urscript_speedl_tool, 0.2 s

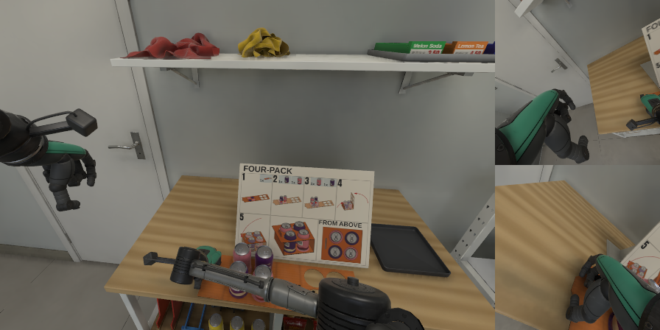R -134 623 410, 0 100 1, 16 -1 99, 23, tips 16 20 106, 17 73 107, 6 44 73, -10 40 65, -22 39 58. L -315 263 336, 0 100 -1, 21 -1 -98, 37, tips 15 -11 112, 15 -82 113, 6 -43 74, -10 -41 66, -21 -39 59. Base. Camera 1468, 0 50 87, 100 0 0

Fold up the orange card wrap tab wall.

speedl(in_tool([0.001, -0.001, -0.004, 0.00, 0.00, 0.00]), a=5) # right
rq_move(234) # right
set_thumb([0.000, 0.008, -0.001]) # right
set_index([0.000, -0.011, -0.002]) # right
set_middle([0.000, 0.000, -0.006]) # right
set_ring([0.000, 0.000, -0.006]) # right
set_little([0.005, 0.000, -0.001]) # right
speedl(in_tool([0.000, 0.000, 0.000, 0.00, 0.00, 0.00]), a=5) # left
rq_move(156) # left
set_thumb([0.000, 0.000, 0.000]) # left
set_index([0.000, 0.000, 0.000]) # left
set_middle([0.000, 0.000, 0.000]) # left
set_ring([0.000, 0.000, 0.000]) # left
set_little([0.000, 0.000, 0.000]) # left
set_base([0.000, 0.000, 0.00])
